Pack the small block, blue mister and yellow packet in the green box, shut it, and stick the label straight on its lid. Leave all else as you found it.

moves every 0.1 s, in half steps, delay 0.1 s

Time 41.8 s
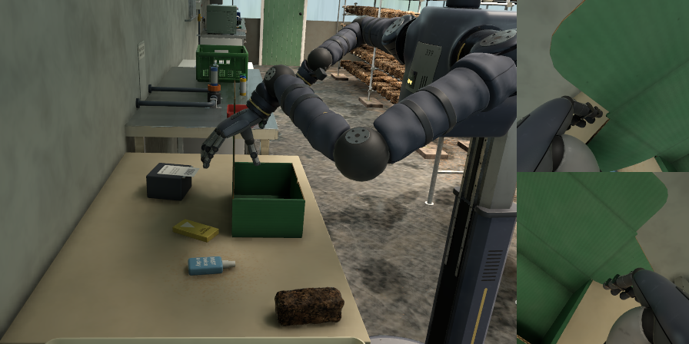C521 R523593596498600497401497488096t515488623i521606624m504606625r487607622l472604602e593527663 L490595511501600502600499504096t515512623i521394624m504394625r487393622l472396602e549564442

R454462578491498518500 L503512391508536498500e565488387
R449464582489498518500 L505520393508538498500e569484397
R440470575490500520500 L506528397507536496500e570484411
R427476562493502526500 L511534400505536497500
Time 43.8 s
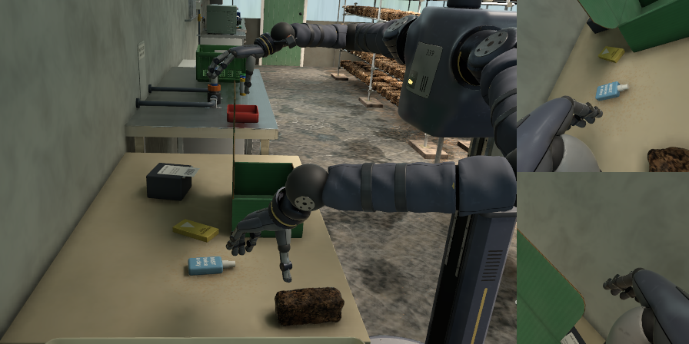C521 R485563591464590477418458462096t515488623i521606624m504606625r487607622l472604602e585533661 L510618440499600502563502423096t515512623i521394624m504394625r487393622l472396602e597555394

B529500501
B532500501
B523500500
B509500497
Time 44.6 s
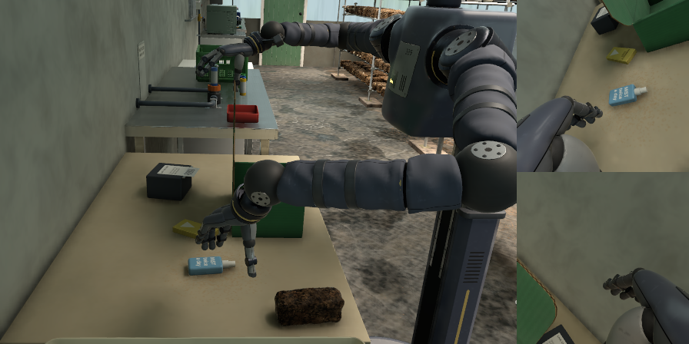C521 R478562598462590480416457467096t515488623i521606624m504606625r487607622l472604602e578533662 L494617446498600502559503419096t515512623i521394624m504394625r487393622l472396602e579554394

B500500435
R494504501500500498500 B500500435
R508496498 B500500441
B500500451
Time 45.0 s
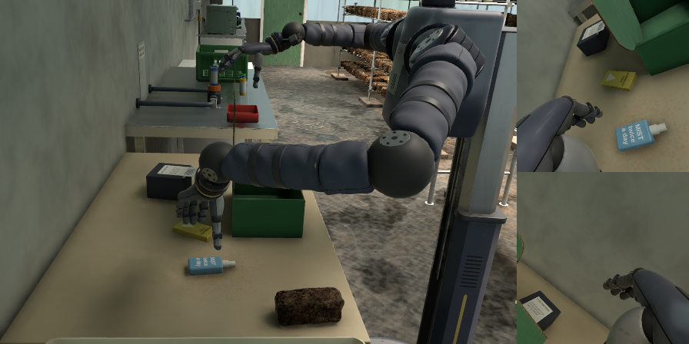C521 R490564622461591486411458482096t515488623i521606624m504606625r487607622l472604602e605533667 L480619469500600502544502410096t515512623i521394624m504394625r487393622l472396602e555555404

B500500466
R493502497 B500500483
R491502496 L495504495
hold
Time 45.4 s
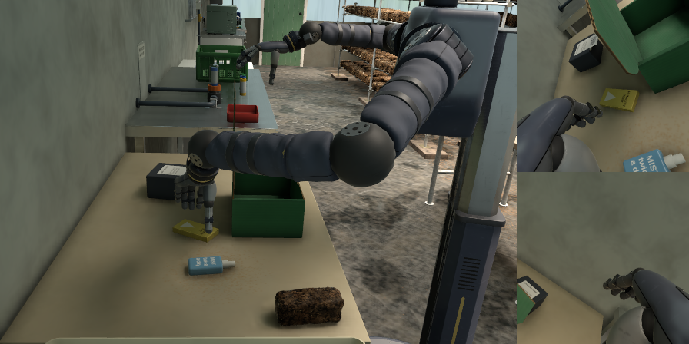C521 R502563635459591490410458492096t515488623i521606624m504606625r487607622l472604602e620533667 L475618485500600502534502406096t515512623i521394624m504394625r487393622l472396602e542555412

L504498497
hold
hold
R498502500
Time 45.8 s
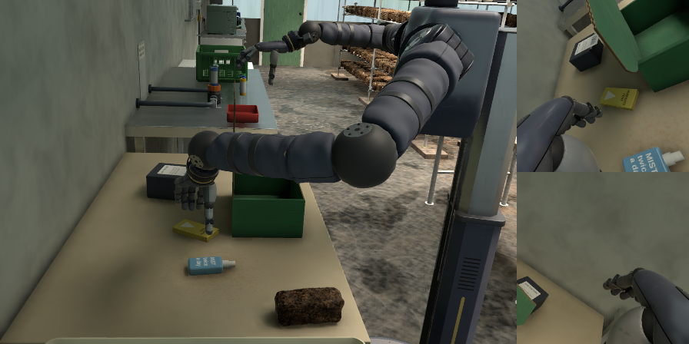C521 R502563634459591490410458492096t515488623i521606624m504606625r487607622l472604602e620533667 L476618484500600502534502406096t515512623i521394624m504394625r487393622l472396602e542555411

hold
hold
hold
L508510498499504504500t500499500i500501500m500502500r500502500l500501501
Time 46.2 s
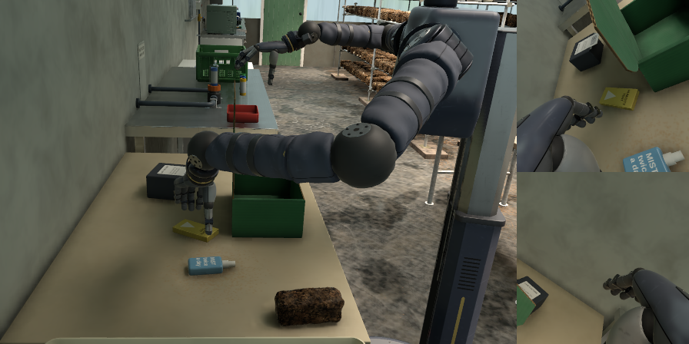C521 R502563634459591490410458492096t515488623i521606624m504606625r487607622l472604602e620533667 L476618484500600502534502406096t515512623i521394624m504394625r487393622l472396602e542555411

L514524497496508511500t500490501i500510501m500510500r500510500l500507504
L520534496495512517500t500496501i500502501m500501500r500507500l500504502
L522538496496516519500t500490502i500505501m500504500r500508500l500506503
L520536496496518521500t500495500i500505500m500505500r500504500
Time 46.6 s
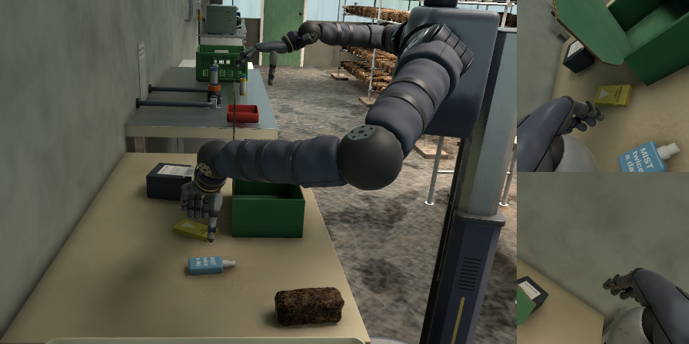C521 R502563634459591490410458492096t515488623i521606624m504606625r487607622l472604602e620533667 L478623483490600500527503404092t515506624i521399625m504399625r488401622l472401605e545555410

L516530497496516521500i500504500m500505500l500502501
L510532498497510515500i500501499m500505500
L504534499497506507500i500501499r500501500
L500522500t500495501i500501500
